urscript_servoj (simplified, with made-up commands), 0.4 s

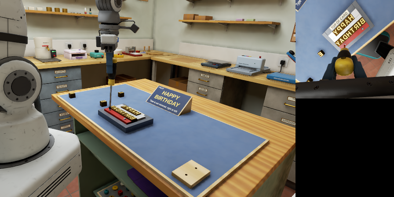R joints 10 2 128 0 51 58, 415 -62 203, 0 0 -100, -92 -38 0, 31. Torso joints 542. Base. Camera -251 -420 360, 90 28 -33, 32 -95 5
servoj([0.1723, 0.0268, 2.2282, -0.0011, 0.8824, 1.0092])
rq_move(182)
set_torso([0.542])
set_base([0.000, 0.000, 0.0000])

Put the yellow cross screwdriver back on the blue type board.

servoj([0.1752, 0.0116, 2.2092, -0.0009, 0.9166, 0.9364])
rq_move(191)
set_base([0.000, 0.000, 0.0001])
